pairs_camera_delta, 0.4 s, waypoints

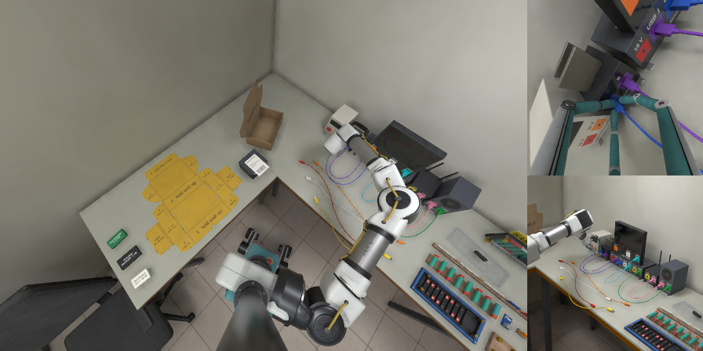R 465 -203 1030, 51 -21 83, -49 72 48, 12, tips 0 -6 196, 15 7 198, -14 6 198. Base. Camera 929, 0 -37 -93

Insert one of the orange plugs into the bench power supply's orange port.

position x=-17 y=+11 z=-19 rotation rx=+0.3 ry=+0.5 rz=-0.1 grip=+7 thumb thumb_x=+0 thumb_y=-9 thumb_z=+3 index index_x=+1 index_y=+1 index_z=+1 middle middle_x=-1 middle_y=+2 middle_z=+1 | base forward=+0 left=+0 turn_left=+0.0
